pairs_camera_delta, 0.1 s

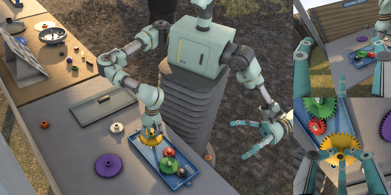R 17 176 1190, -3 77 64, -95 -22 21, 20, tips 0 -21 145, 11 7 144, -18 10 145. L 372 171 957, -93 35 -9, -35 -83 43, 142, tips 0 82 147, 71 -41 147, -71 -41 147. Base. Camera 1042, 2 -73 -68

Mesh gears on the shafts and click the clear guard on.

R: position x=+18 y=+26 z=+8 rotation rx=+2.2 ry=+0.1 rz=-0.5 grip=-15 thumb thumb_x=+0 thumb_y=+15 thumb_z=-7 index index_x=-18 index_y=-8 index_z=-11 middle middle_x=+21 middle_y=-14 middle_z=-13 | L: position x=+0 y=+0 z=+0 rotation rx=-0.1 ry=+0.0 rz=+0.0 | base forward=+0 left=+0 turn_left=+0.0
